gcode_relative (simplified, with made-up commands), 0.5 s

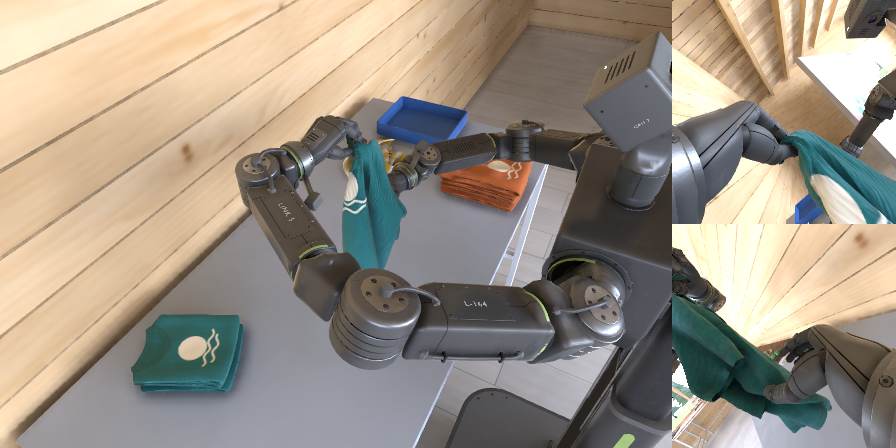R 477 25 303, -41 91 -3, 91 41 0, 45, tips 13 11 105, 18 69 105, 3 68 105, -10 69 102, -23 71 92. L 483 94 502, -24 -78 -57, 16 55 -82, 0, tips 15 -31 105, 17 -45 106, 4 -43 106, -10 -38 102, -23 -40 92. Base. Camera 131 719 981, 40 -61 -68, -86 -51 -5

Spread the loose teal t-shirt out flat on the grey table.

T1 G91 G1 X-2.5 Y5.7 Z-0.1 A0.0 B0.0 C0.0 S43.2
T1 M100 (thumb) -0.1 2.6 0.0
T1 M100 (index) 0.0 -2.6 0.0
T1 M100 (middle) 0.0 -2.5 0.0
T1 M100 (ring) 0.1 -3.3 0.0
T1 M100 (little) 0.7 -2.2 0.6
T2 G91 G1 X0.0 Y0.0 Z0.0 A0.0 B0.0 C0.0 S0.4
